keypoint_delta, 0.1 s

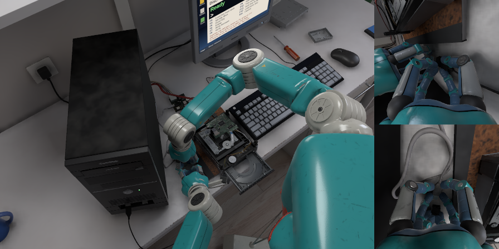R -74 927 448, -2 100 5, 94 4 -33, 18, tips 0 -15 120, 19 0 121, 0 17 121, -18 0 121. L -52 912 392, -22 65 73, 80 54 -24, 11, tips 0 20 122, 6 0 117, 0 -5 116, -18 0 122. Camera 937, -6 84 53, 100 7 0

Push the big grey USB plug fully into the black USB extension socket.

R500500501515500496487499506t500501500i492500497m500494497r508500497 L500500500491494503509506498t500482491i489500492m500510492r525498484
